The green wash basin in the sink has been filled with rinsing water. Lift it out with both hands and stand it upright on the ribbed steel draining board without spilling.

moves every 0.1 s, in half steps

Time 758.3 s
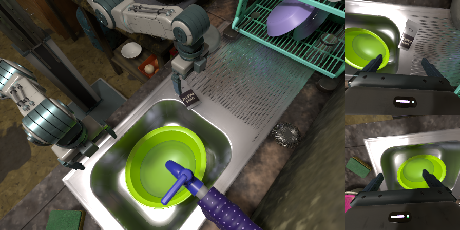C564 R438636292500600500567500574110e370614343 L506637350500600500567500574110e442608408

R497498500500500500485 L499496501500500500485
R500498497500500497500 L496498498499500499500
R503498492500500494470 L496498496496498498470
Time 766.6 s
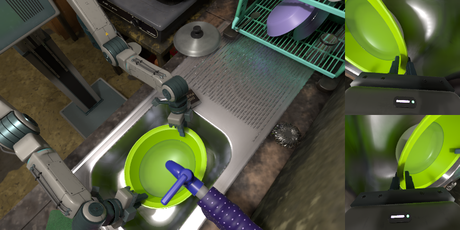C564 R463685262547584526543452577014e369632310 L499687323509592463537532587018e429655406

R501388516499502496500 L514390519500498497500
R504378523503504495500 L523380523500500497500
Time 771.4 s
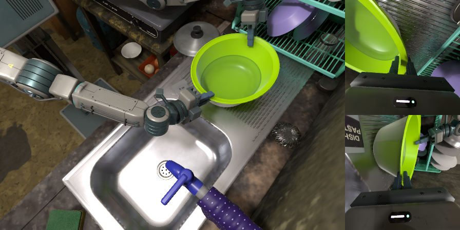C564 R524644340577533554520406529005e397611339 L567648397515593467551521584019e477621445

hold
hold
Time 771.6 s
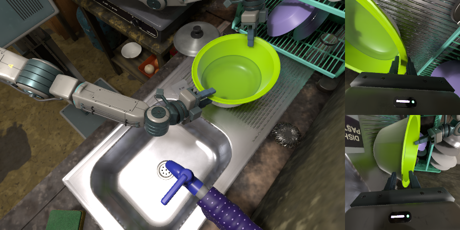C564 R524644340577532555520406528042e397610339 L567649397516593468550521584020e477622445

R494496500 L500510506515492502500
R493496501 L499502501
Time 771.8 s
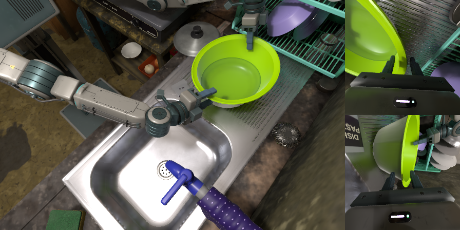C564 R525645339577532555519406528042e397611339 L568651397515595472548518586042e476622444

hold
hold
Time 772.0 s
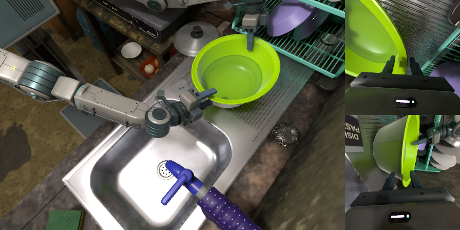C564 R525645339578532555519406528042e397612339 L568650397516595474547516587042e477621443

hold
hold
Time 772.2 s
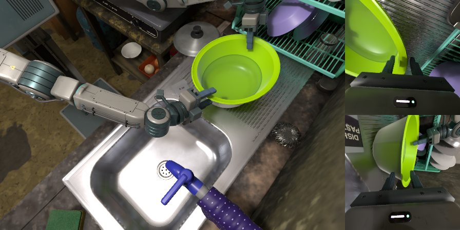C564 R524644340578532555519406528042e397612339 L567650398516595474547516587042e477621443

hold
hold
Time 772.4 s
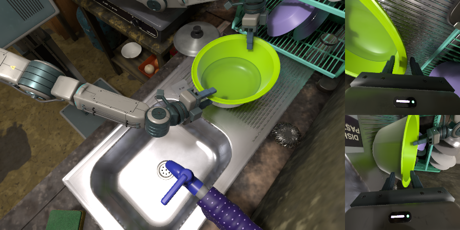C564 R525645340578532555519406528042e397612339 L568650398516595474547516587042e477621443

hold
hold
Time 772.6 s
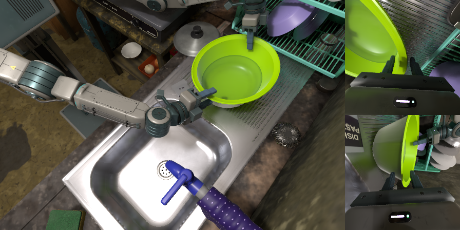C564 R525645340578532555519406528042e397612339 L568650398516595474547516587042e477621443

hold
hold
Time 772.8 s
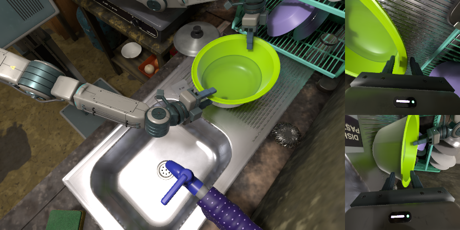C564 R525644340578532555519406528042e397612339 L568650398516595474547516587042e477621443

L494496500
hold
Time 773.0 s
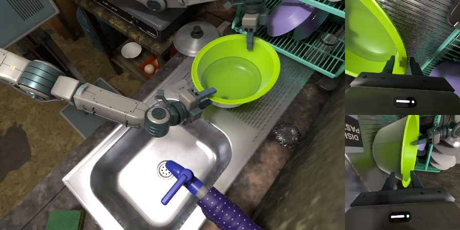C564 R525645340578532555519406528042e397612339 L568650398516595474547516587042e477621443

L493494498
hold
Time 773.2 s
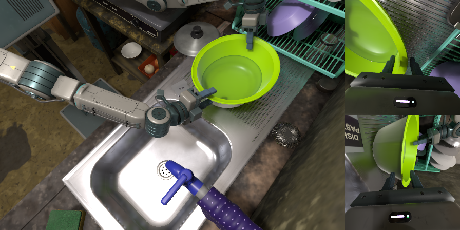C564 R525645340578532555519406528042e397612339 L567650398516595474547516587042e476621443

hold
hold
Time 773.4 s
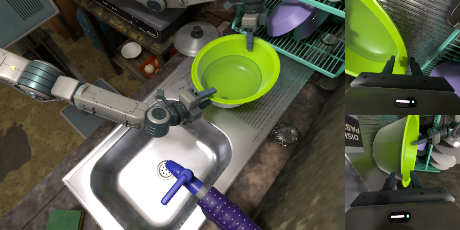C564 R525645340578532555519406528042e397612339 L567650397516595474547516587042e476621443

hold
R487496504 L494488503
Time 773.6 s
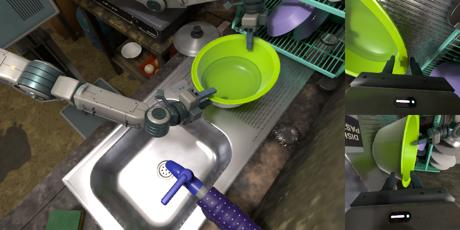C564 R525645340578532555519406528042e397612339 L567650397516595474547516587042e476621443

R481498506 L493478507
R473496500 L489458512
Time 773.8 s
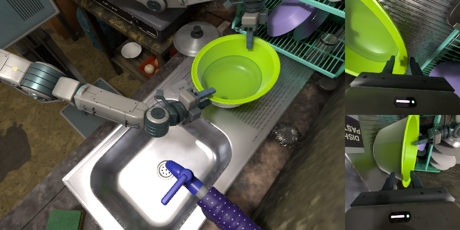C564 R524645340577532555519406528042e396614340 L567649398516595474547516587042e476621443

R464488489 L488440513
R452476476 L484422512
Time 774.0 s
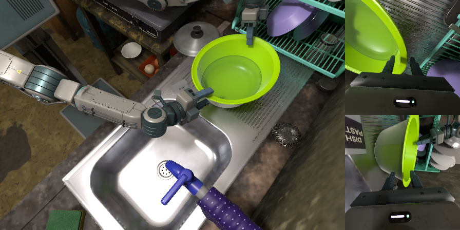C564 R522644339578532555519406528042e394620342 L566644399516595474547516587042e477621444

R442462466 L483410508
R445444466 L483410499
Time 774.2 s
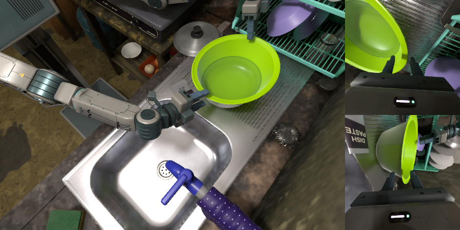C564 R517642336578532555519406528042e392626343 L565638400516595474547516587042e477619444

R458430474 L485416492
R474430486 L486434491
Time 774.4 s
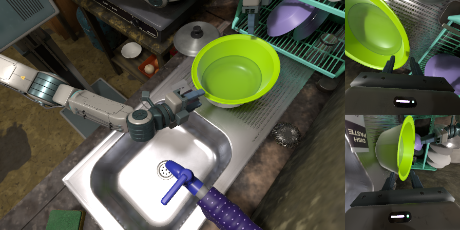C564 R514636334578532555519406528042e390629343 L564631399516595474547516587042e478617444

R486440494 L491450492
R493460498
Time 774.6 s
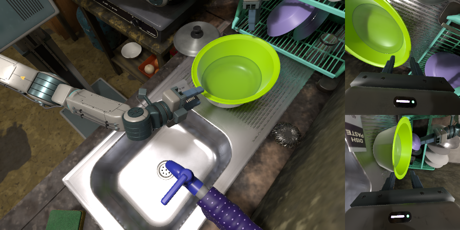C564 R513632333578532555519406528042e390629343 L564628398516595474547515587042e479615443

L496484498
L496492498
